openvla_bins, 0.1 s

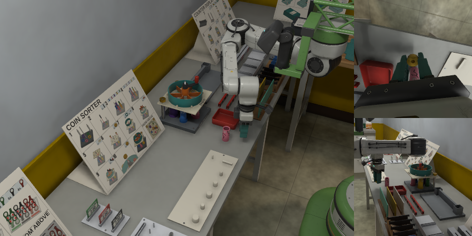R 272 57 1608, 1 78 62, -8 62 -78, 26. Base. Camera 1098, -1 -78 -62

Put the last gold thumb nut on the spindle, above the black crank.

118 115 125 128 127 127 49 128 128 128
